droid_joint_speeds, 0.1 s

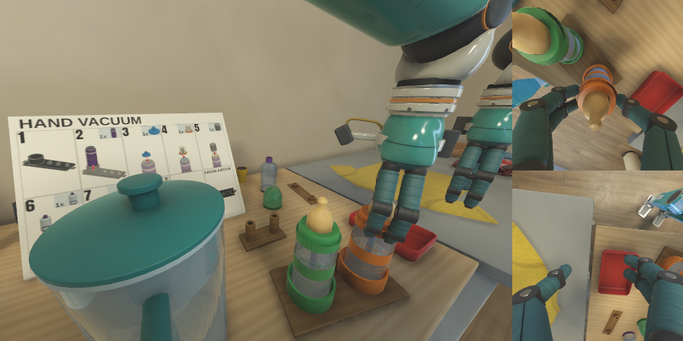R joints 86 88 -88 94 100 -72 -99, 456 -434 915, 0 0 -100, -53 85 0, 76, tips 0 -47 146, 12 46 146, -12 46 147. L joints 113 -5 -90 54 -76 77 44, 398 -213 908, 2 3 -100, 81 -59 0, 49, tips 0 33 145, 12 -33 146, -12 -33 146. Torso joints 473. Base. Head -5 21. Camera 200 -9 1065, 93 -9 -35, -10 -100 0

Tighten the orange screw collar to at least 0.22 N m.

[0.00, 0.00, 0.00, 0.00, 0.00, 0.00, 0.01, 0.40, 0.000, 0.000, 0.000, 0.000, 0.000, 0.000, 0.000, 0.000, 0.000, -0.05, 0.01, 0.08, 0.03, -0.12, 0.03, -1.65, 0.73, 0.000, 0.000, 0.000, 0.000, 0.000, 0.000, 0.000, 0.000, 0.000, 0.000, 0.000, 0.000, 0.00, 0.00, 0.00]
